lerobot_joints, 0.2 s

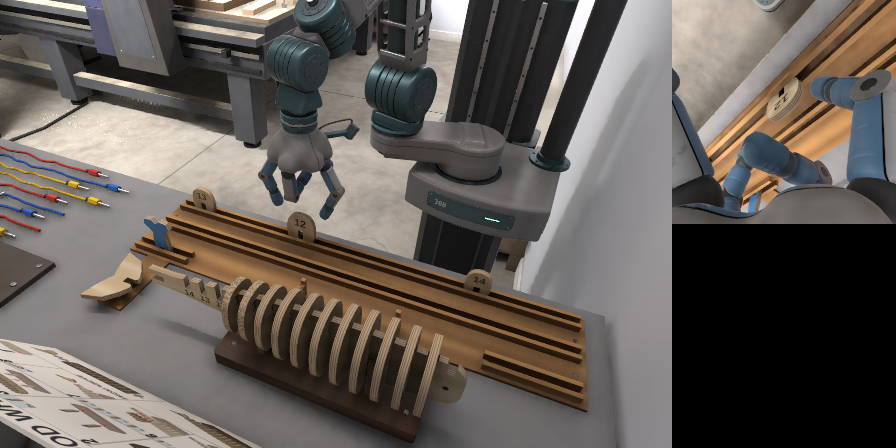R joints 70 -56 0 127 0 53 -20, 396 -227 94, 0 0 -100, 100 10 0, 84, tips 0 -126 136, 47 0 158, 0 -23 98, -48 0 158. Torso joints 583. Base. Camera 950 130 578, -69 -35 -63, -47 88 3
{"j1.pos": 69.9, "j2.pos": -55.9, "j3.pos": 0.4, "j4.pos": 126.9, "j5.pos": 0.2, "j6.pos": 52.6, "j7.pos": -19.7, "grip.pos": 52, "thumb_x.pos": 0.0, "thumb_y.pos": -125.9, "thumb_z.pos": 135.8, "index_x.pos": 47.4, "index_y.pos": 0.0, "index_z.pos": 157.6, "middle_x.pos": 0.0, "middle_y.pos": -23.2, "middle_z.pos": 98.4, "ring_x.pos": -47.9, "ring_y.pos": 0.0, "ring_z.pos": 157.5, "t1.pos": 583.1, "forward.pos": 0.0, "left.pos": 0.0, "turn_left.pos": 0.0}

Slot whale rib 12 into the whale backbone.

{"j1.pos": 69.8, "j2.pos": -55.9, "j3.pos": 2.2, "j4.pos": 128.4, "j5.pos": 0.2, "j6.pos": 49.4, "j7.pos": -19.6, "grip.pos": 52, "thumb_x.pos": 0.0, "thumb_y.pos": -126.0, "thumb_z.pos": 135.7, "index_x.pos": 48.1, "index_y.pos": 0.0, "index_z.pos": 158.2, "middle_x.pos": 0.0, "middle_y.pos": -23.7, "middle_z.pos": 98.9, "ring_x.pos": -47.5, "ring_y.pos": 0.0, "ring_z.pos": 157.5, "t1.pos": 583.1, "forward.pos": 0.0, "left.pos": 0.0, "turn_left.pos": 0.0}
